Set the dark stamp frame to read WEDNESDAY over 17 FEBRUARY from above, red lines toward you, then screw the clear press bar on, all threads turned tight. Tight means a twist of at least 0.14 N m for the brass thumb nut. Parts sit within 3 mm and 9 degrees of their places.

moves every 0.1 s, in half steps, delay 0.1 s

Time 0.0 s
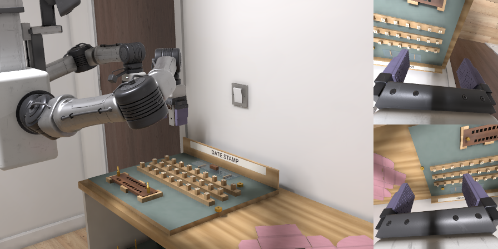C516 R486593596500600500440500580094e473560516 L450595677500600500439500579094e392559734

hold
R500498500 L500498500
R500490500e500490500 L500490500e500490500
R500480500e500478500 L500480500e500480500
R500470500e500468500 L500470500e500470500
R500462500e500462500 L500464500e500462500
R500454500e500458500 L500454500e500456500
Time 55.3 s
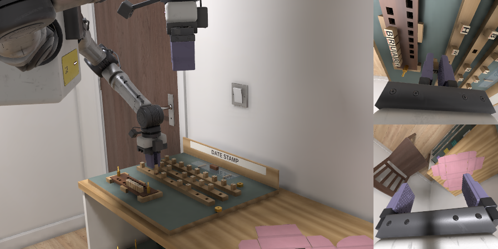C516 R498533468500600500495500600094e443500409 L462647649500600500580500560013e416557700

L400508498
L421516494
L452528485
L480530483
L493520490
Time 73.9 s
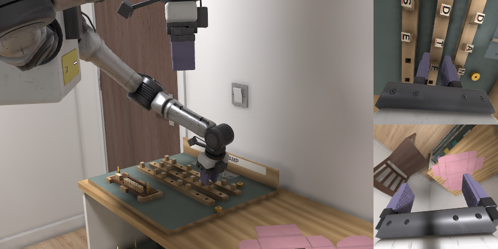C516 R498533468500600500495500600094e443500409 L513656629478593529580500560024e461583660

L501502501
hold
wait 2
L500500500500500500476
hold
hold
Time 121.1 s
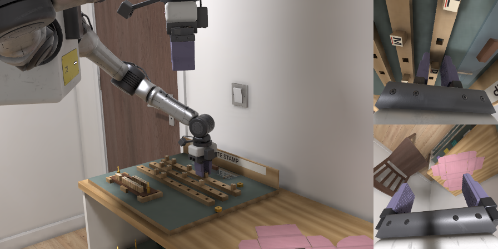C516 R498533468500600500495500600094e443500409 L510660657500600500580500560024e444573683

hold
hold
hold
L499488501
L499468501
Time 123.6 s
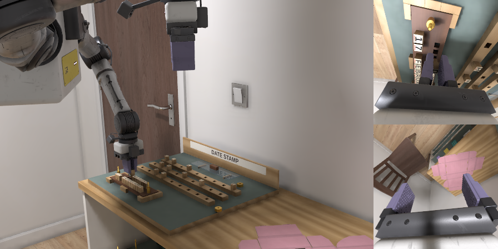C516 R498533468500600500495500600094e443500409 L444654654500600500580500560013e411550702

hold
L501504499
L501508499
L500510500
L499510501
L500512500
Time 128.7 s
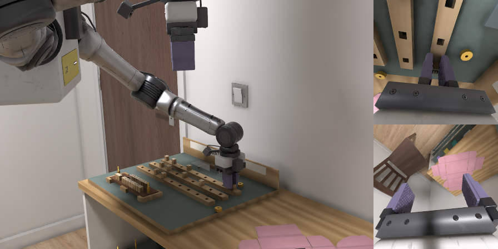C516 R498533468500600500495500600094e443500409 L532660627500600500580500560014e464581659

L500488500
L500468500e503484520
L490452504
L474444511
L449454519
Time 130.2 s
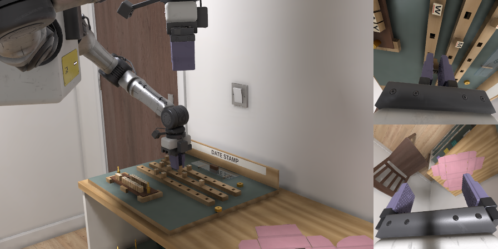C516 R498533468500600500495500600094e443500409 L484647645501600501580499560013e430565693

L401502539
L402500537
L401500536
L404504536
L408508535
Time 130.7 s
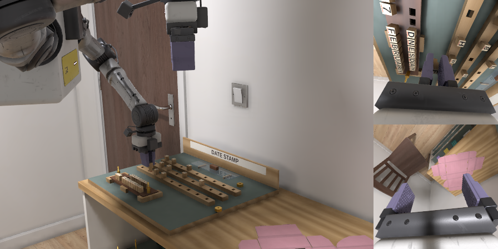C516 R498533468500600500495500600094e443500409 L458648655500600501580499560013e415551702

L428516521
L456528498
L480530486
L493518490
L497508497
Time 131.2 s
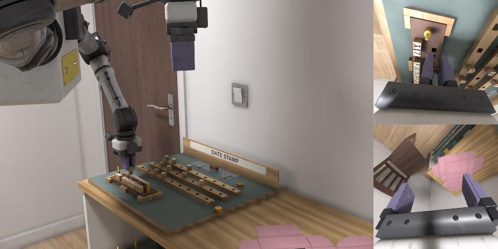C516 R498533468500600500495500600094e443500409 L442653658500600500580500560013e409547704

hold
hold
hold
L500504500
L500508500
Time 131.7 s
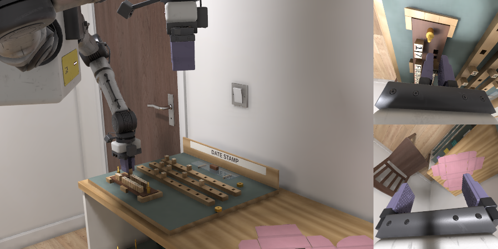C516 R498533468500600500495500600094e443500409 L441654658500600500580500560013e409548703

L500510500
L500510500
L500512500
L500514500
L500516500
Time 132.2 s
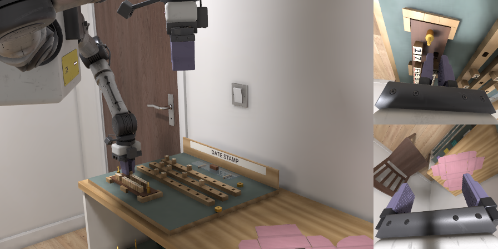C516 R498533468500600500495500600094e443500409 L441656658500600501580500560013e409550703

L500514500
L500508500
hold
hold
L500500500500500500511
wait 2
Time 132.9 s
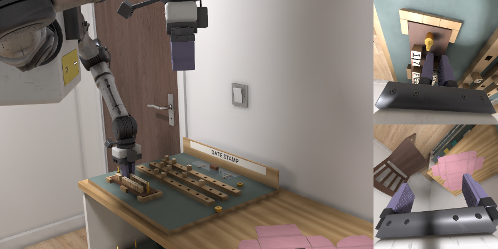C516 R498533468500600500495500600094e443500409 L441659658500600500580500560013e409552702

hold
hold
hold
L500492500
L500474500
L513460502
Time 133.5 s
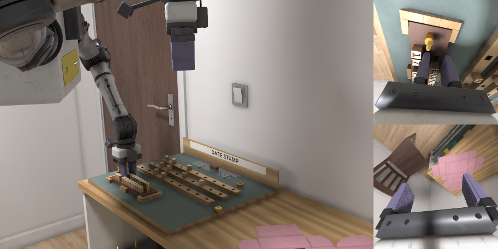C516 R498533468500600500495500600094e443500409 L441659657500600500580500560024e409552702

L532454504
L557462503
L579478503e527504499
L592494505
L596502506
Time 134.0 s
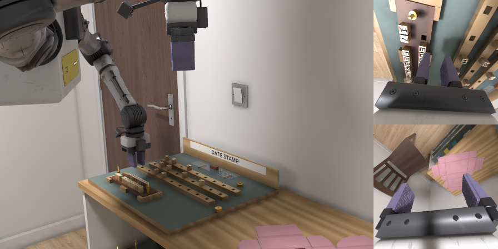C516 R498533468500600500495500600094e443500409 L452649658500600500580500560024e413548703

L582516506
L562534503
L538544502500502500500
L518542502
L503532503500500500500
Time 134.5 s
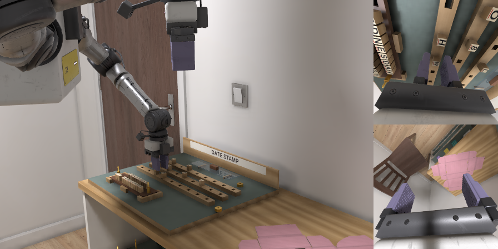C516 R498533468500600500495500600094e443500409 L472655659500600500580500560024e421558699

L499518501
L500508500
hold
hold
hold
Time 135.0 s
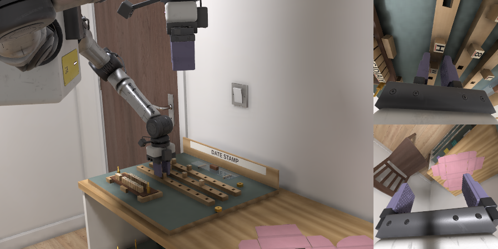C516 R498533468500600500495500600094e443500409 L472660660500600500580500560024e422561697

L500500500500500500476
hold
hold
hold
hold
hold
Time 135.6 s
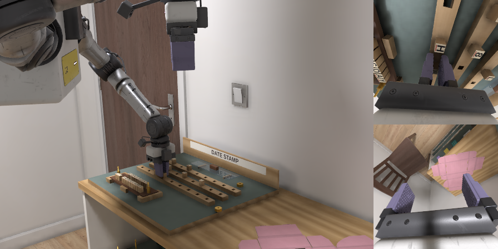C516 R498533468500600500495500600094e443500409 L472660660500600500580500560013e422561697

L500490500
L500474500
L494458503
L483446503
L462452504
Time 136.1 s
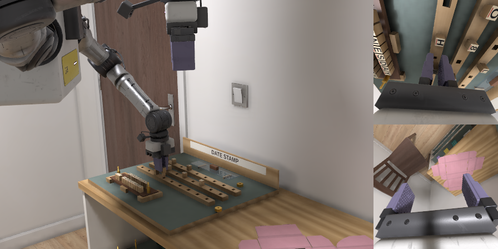C516 R498533468500600500495500600094e443500409 L471653660500600500580500560013e421558699

L436470507
L416488509
L408498509
L411504509
L415508508
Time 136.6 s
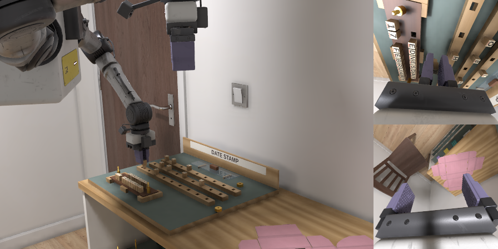C516 R498533468500600500495500600094e443500409 L452648662500600500580500560013e413545704

L432516502
L458526491
L479530487
L492520491
L497508497
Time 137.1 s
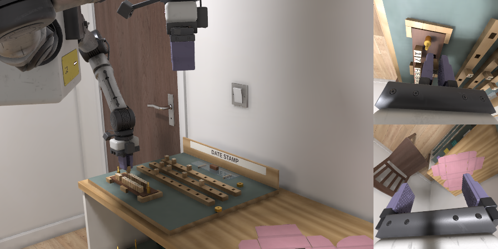C516 R498533468500600500495500600094e443500409 L439653661500600500580500560013e409544704

hold
hold
hold
L501506501
L501510501
L500510500
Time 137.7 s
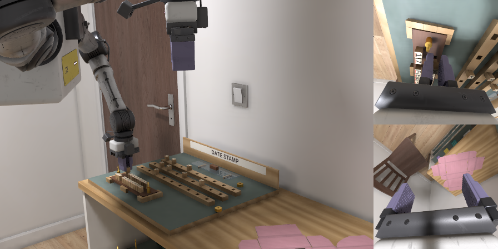C516 R498533468500600500495500600094e443500409 L439654661500600500580500560013e409545704

L499510501
L500512500
L500514500
L500514500
L500514500
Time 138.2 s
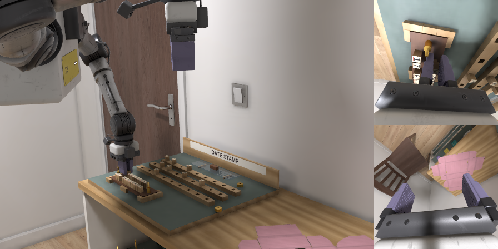C516 R498533468500600500495500600094e443500409 L439657661500600500580500560013e409548703

hold
L500504500
hold
hold
L500500500500500500511
hold
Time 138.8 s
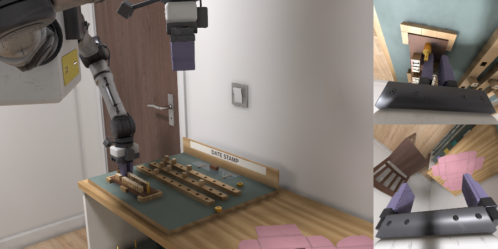C516 R498533468500600500495500600094e443500409 L439659661500600500580500560013e409550703

hold
hold
hold
hold
L500488500
L501466501
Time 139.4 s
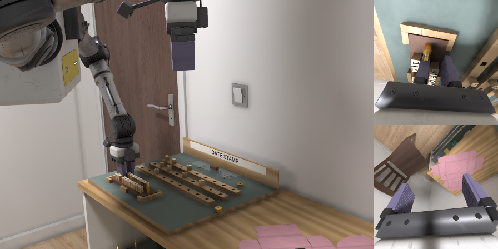C516 R498533468500600500495500600094e443500409 L439659661500600500580500560024e409550703

L520452506
L548450509
L578464513
L597482519
L610496521
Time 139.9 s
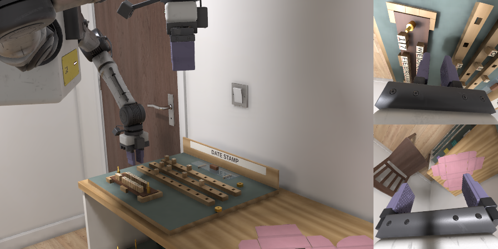C516 R498533468500600500495500600094e443500409 L451648663500600500580500560024e411543704

L613500521
L613500521e548538483
L612500522e552536482
L613500521
L610500521
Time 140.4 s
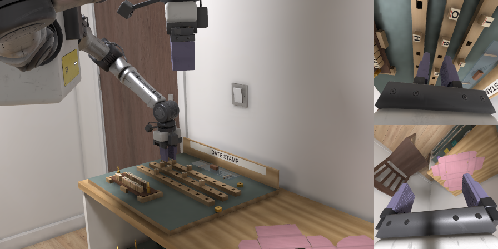C516 R498533468500600500495500600094e443500409 L481648669500600500580501560024e422553701

L610500521
L612500522
L607502521
L603506519
L583516516
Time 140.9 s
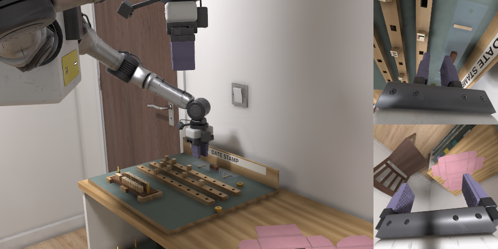C516 R498533468500600500495500600094e443500409 L511649675500600499580501560024e438563692

L554526509
L525526506
L508518503
hold
L499504501
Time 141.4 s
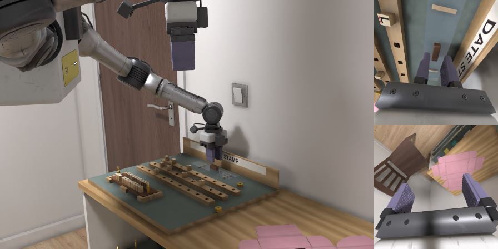C516 R498533468500600500495500600094e443500409 L521653676500600500580500560024e449569683

hold
hold
hold
L500514500500500500506
L500528500
L499534499
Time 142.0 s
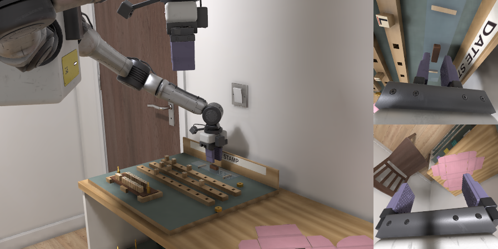C516 R498533468500600500495500600094e443500409 L521655677500600500580500560024e449570683

L500530500
L500520500503502500500
L500510500
L500502500500500500500
L500500500
